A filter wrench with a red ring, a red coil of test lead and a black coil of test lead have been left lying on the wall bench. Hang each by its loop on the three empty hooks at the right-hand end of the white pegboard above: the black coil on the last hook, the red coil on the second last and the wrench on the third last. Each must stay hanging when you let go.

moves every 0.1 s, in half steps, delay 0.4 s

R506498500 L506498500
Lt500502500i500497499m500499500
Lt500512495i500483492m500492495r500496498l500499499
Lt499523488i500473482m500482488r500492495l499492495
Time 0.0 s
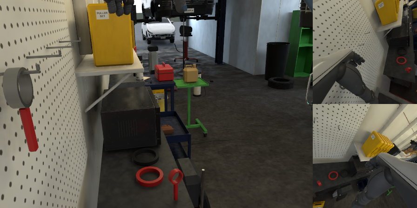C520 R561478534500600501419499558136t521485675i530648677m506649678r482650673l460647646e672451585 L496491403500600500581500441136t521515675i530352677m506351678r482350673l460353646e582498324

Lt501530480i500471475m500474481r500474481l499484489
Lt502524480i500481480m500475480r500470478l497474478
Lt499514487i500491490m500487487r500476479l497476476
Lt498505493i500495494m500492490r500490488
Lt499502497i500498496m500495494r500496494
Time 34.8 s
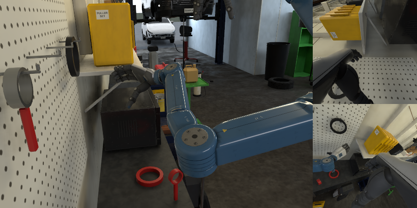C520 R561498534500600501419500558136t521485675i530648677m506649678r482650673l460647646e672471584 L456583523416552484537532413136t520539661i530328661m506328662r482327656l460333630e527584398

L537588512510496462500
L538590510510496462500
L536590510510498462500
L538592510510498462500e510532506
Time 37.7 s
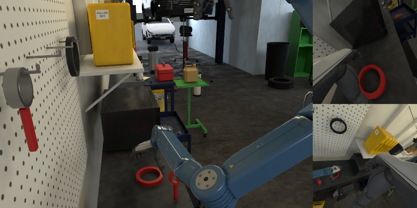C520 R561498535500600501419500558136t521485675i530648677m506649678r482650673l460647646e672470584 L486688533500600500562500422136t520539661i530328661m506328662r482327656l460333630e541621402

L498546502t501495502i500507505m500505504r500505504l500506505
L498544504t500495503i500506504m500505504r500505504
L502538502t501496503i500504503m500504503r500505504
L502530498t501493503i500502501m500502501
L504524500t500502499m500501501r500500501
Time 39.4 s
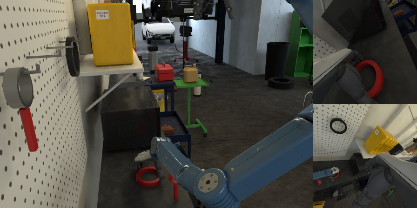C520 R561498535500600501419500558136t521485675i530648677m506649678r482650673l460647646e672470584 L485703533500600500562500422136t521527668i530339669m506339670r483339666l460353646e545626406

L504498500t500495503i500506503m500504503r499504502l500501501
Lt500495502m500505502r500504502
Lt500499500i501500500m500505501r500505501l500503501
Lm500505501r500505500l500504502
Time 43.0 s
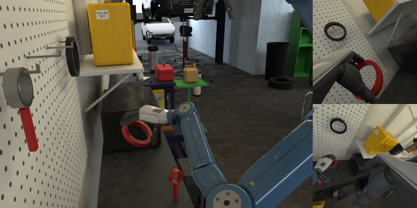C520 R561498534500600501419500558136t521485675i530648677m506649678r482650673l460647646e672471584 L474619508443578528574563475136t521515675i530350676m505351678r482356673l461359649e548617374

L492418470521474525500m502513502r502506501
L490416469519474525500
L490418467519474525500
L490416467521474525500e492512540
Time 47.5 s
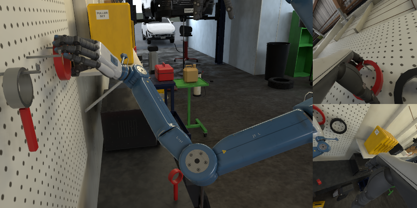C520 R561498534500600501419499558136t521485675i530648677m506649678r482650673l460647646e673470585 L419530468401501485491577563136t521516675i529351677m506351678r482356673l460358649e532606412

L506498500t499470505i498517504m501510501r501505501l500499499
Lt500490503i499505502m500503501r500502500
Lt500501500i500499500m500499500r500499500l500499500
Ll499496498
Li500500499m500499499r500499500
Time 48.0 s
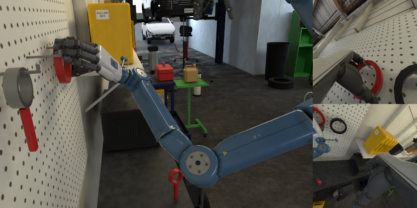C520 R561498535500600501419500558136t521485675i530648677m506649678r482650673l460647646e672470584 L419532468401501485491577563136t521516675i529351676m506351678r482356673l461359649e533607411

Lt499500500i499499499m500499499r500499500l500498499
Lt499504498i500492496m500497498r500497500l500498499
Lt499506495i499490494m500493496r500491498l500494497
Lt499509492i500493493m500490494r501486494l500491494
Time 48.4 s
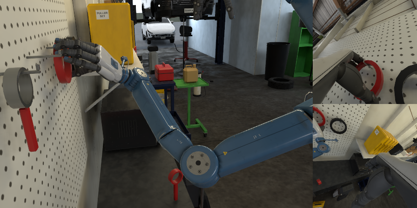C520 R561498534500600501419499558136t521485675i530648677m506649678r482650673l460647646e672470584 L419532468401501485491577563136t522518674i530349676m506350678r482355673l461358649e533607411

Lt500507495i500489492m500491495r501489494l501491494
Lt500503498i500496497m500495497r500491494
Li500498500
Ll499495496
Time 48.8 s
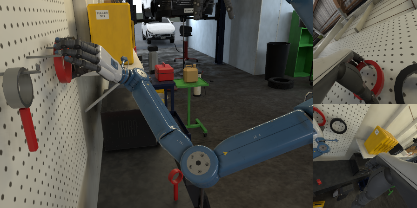C520 R561498534500600501419499558136t521485675i530648677m506649678r482650673l460647646e672470584 L419532468401501485491577563136t521525670i529343673m505345674r482349672l460353646e533607411

Ll499495496
hold
hold
L530498505
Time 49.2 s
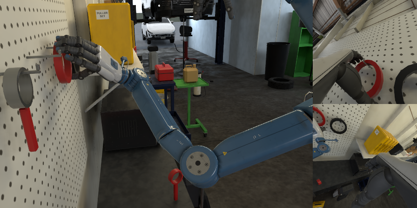C520 R561498534500600501419500558136t521485675i530648677m506649678r482650673l460647646e672470584 L419532468401501485491577563136t521529667i529338669m505338670r482337665l462348643e533607411

L558500509e504510496
L581502512
L591502513500500500500
L597510513
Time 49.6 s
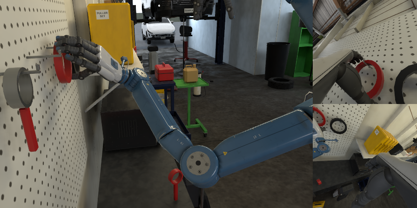C520 R561498534500600501419499558136t521485675i530648677m506649678r482650673l460647646e672470584 L419532468401501485491577563136t521529667i529338669m505338670r482337664l462348642e533607411

L596520511500502498500e517530489
L586544506502506496500e521536473
L572566500502510496500
L558586495502514494500
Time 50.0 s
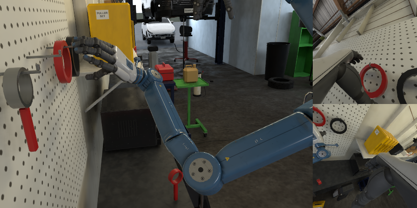C520 R561498534500600501419500558136t521485675i530648677m506649678r482650673l460647646e672470584 L435534470401502485492577563136t521529667i529338669m505338670r482337664l462348642e535611408

L549598490502516494500e541546442
L547602488502518494500e543540436
L547602488502518492500e545538434
L549600490502518492500e547534438
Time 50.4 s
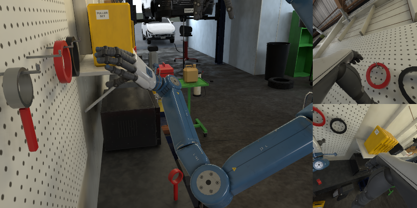C520 R561498535500600501419500558136t521485675i530648677m506649678r482650673l460647646e672471584 L452547472400505493499577564136t521529667i530338669m505338670r482337664l462348642e542621399

L550600493502518492500e547528438
L553598491502516492500e547524436
L555598491502516492500e547520436
L557596489502518492500e547514436
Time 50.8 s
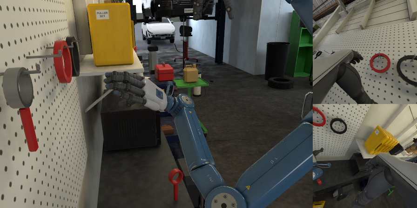C520 R561498534500600501419500558136t521485675i530648677m506649678r482650673l460647646e672471584 L459566470401509505510575565136t521529667i530338669m505338670r482337664l462348642e549627387

L559596489502518492500e547508434
L561594487502518492500e545502436
L563592487502518492500e543496438
L567588487502518492500
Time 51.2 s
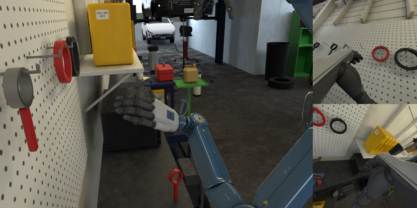C520 R561498535500600501419500558136t521485675i530648677m506649678r482650673l460647646e672471585 L470587469402513518521573565136t521529667i530338669m505338670r482337664l462348642e559632373

L571586488502518492500
L575584488500518492500e539486444
L577580486500518492500e535478446
L579576486502518492500e533478450
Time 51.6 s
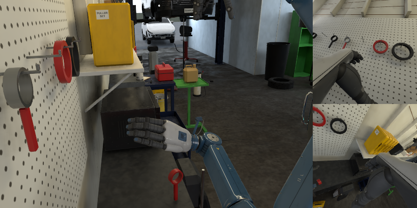C520 R561498534500600501419500558136t521485675i530648677m506649678r482650673l460647646e672471585 L484609466407517533535570562136t521529667i530338669m505338670r482337664l462348642e572632355

L583574484502518492500e534478454
L587572484502518492500e532478456
L589568484502518492500e530478459
L589566486502518492500e526480465
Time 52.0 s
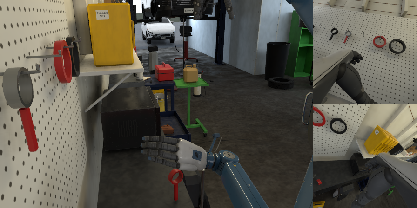C520 R561498535500600501419500558136t521485675i530648677m506649678r482650673l460647646e672471585 L497624464412521543545568559136t521529667i530338669m505338670r482337664l462348642e578629346

L589564486502518494500e526480467
L589566488502518494500e525484473
L582570492502518494500
L568576507502518492500
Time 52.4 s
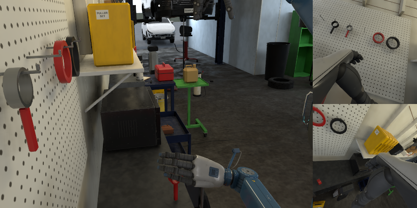C520 R561498534500600501419500558136t521485675i530648677m506649678r482650673l460647646e672471585 L515639462420524554555564554136t521529667i530338669m505338670r482337664l462348642e585624337

L547578526502518492500
L512568547502514496500
L481554559500510498500
L469534555e488540539
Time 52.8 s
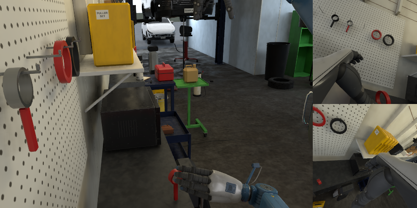C520 R561498534500600501419500558136t521485675i530648677m506649678r482650673l460647646e672471585 L533653460428526564564560548136t521529667i530338669m505338670r482337664l462348642e591622331

L472518541
L485506521
L496498506
hold
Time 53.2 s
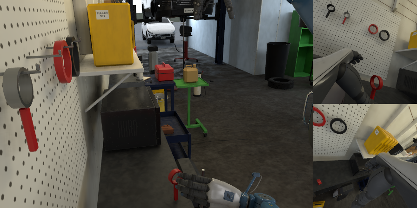C520 R561498534500600501419499558136t521485675i530648677m506649678r482650673l460647646e672471585 L534667470434527570569558543136t521529667i530338669m505338670r482337664l462348642e595630336

hold
hold
hold
L500500504
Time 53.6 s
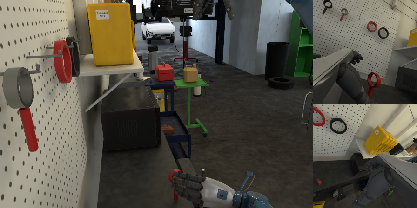C520 R561498535500600501419500558136t521485675i530648677m506649678r482650673l460647646e672471585 L530669474435527570570558542136t521529667i530338669m505338670r482337664l462348642e594634340

hold
L502498500
hold
hold
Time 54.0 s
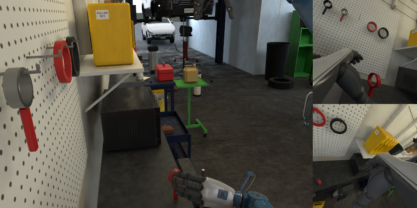C520 R561498534500600501419499558136t521485675i530648677m506649678r482650673l460647646e672471585 L530668474435528570570558542136t521529667i530338669m505338670r482337664l462348642e594634339

hold
Lt500499501i501501501l499496497
Lt500497503i502504503m501502501r500513503l499497498
Lt500492506i503509506m502506504r500550501l501526510
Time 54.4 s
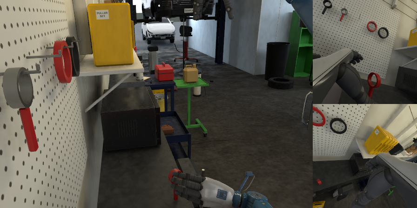C520 R561498535500600501419500558136t521485675i530648677m506649678r482650673l460647646e672471585 L530669474435528570570558542136t521529667i530338669m505338670r482337664l462348642e594634340

Lt500489506i503511506m503510506r502591470l506575499
Lt501488506i502509505m502510506r504585439l508593462
Lt500494503m501507504r502545435l505559436
L504498500500500500500r502512462l502518449
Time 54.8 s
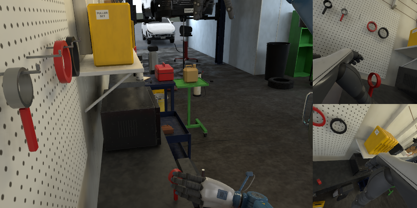C520 R561498534500600501419499558136t521485675i530648677m506649678r482650673l460647646e672471585 L530669474435528570570558542136t521528669i531340671m506339671r482347667l462349643e594634340

Ll500499480
Lr500500497l501500494
Lr500500498l501500497
L500498504t500492502i500505501m501502500l501500497
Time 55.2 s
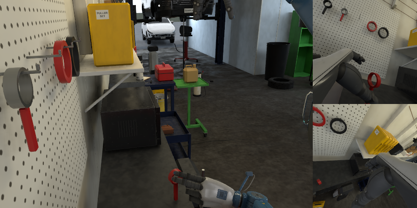C520 R561498535500600501419500558136t521485675i530648677m506649678r482650673l460647646e672471585 L530669474435528570570558542136t521515675i534351677m508350678r485442602l469446598e594634340

L489502515t500489502i500509501m501505500
L477508529t500487501i500510501m500508500
L468514538t500489500i500510500m500510500
L464516542t500490500i500510500m500511500
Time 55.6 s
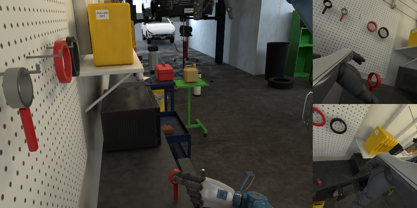C520 R561498534500600501419499558136t521485675i530648677m506649678r482650673l460647646e672471585 L530669474435528570570558542136t521516675i534351677m508351678r486443595l470445586e594634340

L470512537t500490500i500510500m500511500
L477508529t500494500i500505500m500510500e487518529
L483506523t500496500i500505500m500510500e487512525
L485506519t500498500i500504500m500505500
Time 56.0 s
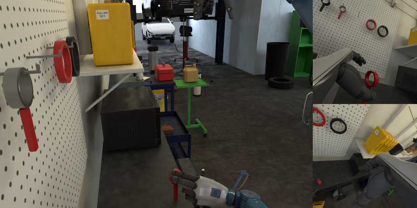C520 R561498534500600501419499558136t521485675i530648677m506649678r482650673l460647646e672471585 L524671480435528571570558542115t521499677i533366678m509361678r486443594l470445585e593638344

L493502512t500499500i501500500m500500499
Lt500492500i500503500m500503500r500499498l500500498
Lt500499500i500501500m500502500r500499500l501500500
Lt500496500i500503500m500503500r500500499l501500500
